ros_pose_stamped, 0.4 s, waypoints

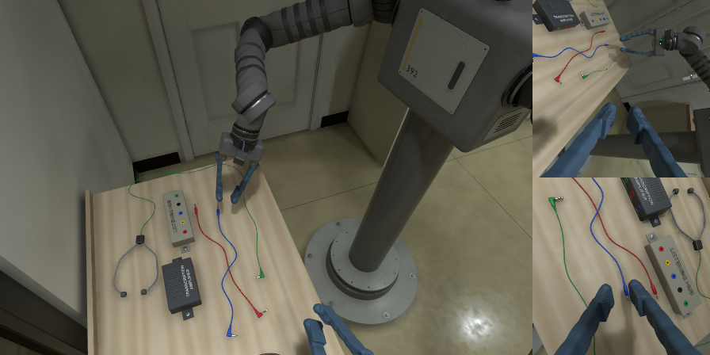R 584 -81 87, 42 20 -89, 87 -38 33, 22. L 572 307 214, -19 -87 -45, -62 -24 74, 16. Camera 723 413 784, -28 -56 -78, -89 45 0
right_pose: {position: {x: 0.5836, y: -0.0811, z: 0.0867}, orientation: {x: 0.797, y: 0.555, z: 0.235, w: 0.040}}
right_gripper: {position: 0.0216}
left_pose: {position: {x: 0.5716, y: 0.3070, z: 0.2142}, orientation: {x: 0.782, y: -0.335, z: 0.097, w: 0.517}}
left_gripper: {position: 0.0164}

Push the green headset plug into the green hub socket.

right_pose: {position: {x: 0.5637, y: 0.0898, z: 0.0439}, orientation: {x: 0.754, y: 0.630, z: 0.183, w: 0.021}}
left_pose: {position: {x: 0.5952, y: 0.3108, z: 0.2233}, orientation: {x: 0.824, y: -0.278, z: -0.015, w: 0.494}}
